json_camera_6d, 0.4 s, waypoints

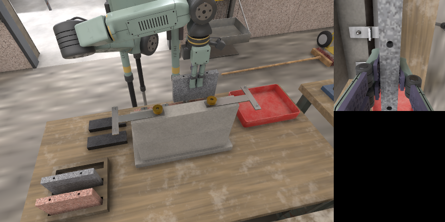R 98 -108 700, 4 66 75, -19 -74 65, 20. Base. Camera 711, -4 -66 -75
{"arm": {"position": [0.098, -0.108, 0.700], "rotation": [-0.981, 0.171, -0.095, -0.191, -0.735, 0.651], "gripper": 0.020}, "base": [0.000, 0.000, 0.000]}

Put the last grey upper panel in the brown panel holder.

{"arm": {"position": [-0.043, -0.089, 0.682], "rotation": [-0.981, 0.170, -0.094, -0.190, -0.736, 0.650], "gripper": 0.000}, "base": [0.000, 0.000, 0.000]}
